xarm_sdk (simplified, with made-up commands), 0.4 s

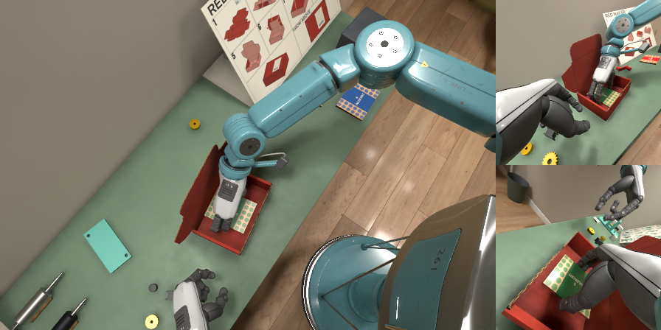R 540 0 17, -1 0 -100, 0 100 0, 72, tips 15 4 124, 21 91 126, 4 91 125. L 493 157 112, -22 -45 -87, -91 42 1, 11, tips 15 -29 124, 15 -66 125, 6 -44 75. Base. Camera 447 112 770, 13 -29 -95, -91 -42 0
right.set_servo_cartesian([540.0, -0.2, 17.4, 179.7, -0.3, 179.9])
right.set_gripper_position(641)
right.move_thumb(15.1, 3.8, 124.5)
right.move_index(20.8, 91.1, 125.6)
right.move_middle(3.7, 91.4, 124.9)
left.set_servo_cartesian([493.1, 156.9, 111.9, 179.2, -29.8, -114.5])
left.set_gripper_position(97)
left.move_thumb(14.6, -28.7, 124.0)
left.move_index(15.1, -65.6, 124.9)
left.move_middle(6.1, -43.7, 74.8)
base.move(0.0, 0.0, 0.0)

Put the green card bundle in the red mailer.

right.set_servo_cartesian([540.1, -0.6, 16.8, 180.1, 0.0, 179.9])
right.set_gripper_position(651)
right.move_thumb(15.1, 2.7, 124.5)
right.move_index(20.9, 92.4, 125.7)
right.move_middle(3.9, 92.6, 125.0)
left.set_servo_cartesian([492.9, 156.9, 112.2, 179.2, -29.8, -114.5])
left.set_gripper_position(103)
left.move_thumb(14.7, -28.9, 124.1)
left.move_index(14.8, -65.7, 124.9)
left.move_middle(6.0, -43.6, 74.6)
base.move(0.1, 0.0, 0.0)
